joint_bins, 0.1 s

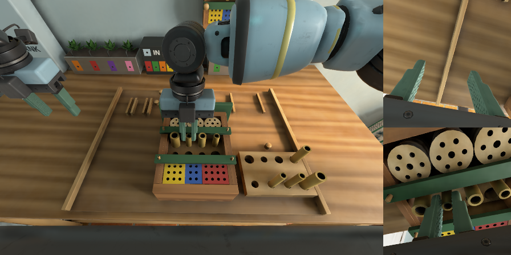R joints 133 12 -100 96 115 -84 81, 421 8 108, -21 0 -98, -2 -100 0, 15. L joints 145 63 -104 113 104 -93 49, 455 319 165, 1 -1 -100, -1 -100 1, 61. Torso joints 383. Base. Head 0 53. Camera 197 0 437, 60 0 -80, 0 -100 0

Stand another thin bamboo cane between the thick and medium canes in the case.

128 128 128 128 128 128 126 69 128 128 128 128 128 128 128 141 128 128 128 128 128 128
